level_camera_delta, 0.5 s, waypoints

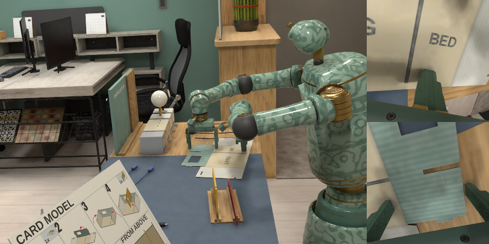R 42 725 1902, 4 100 -2, -97 5 24, 110. L 216 724 1844, 8 92 37, 22 -38 90, 0. Base. Camera 740, -2 30 95, 100 6 0

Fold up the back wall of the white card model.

R509489498500500500500 L500505500499500500500 B500500500
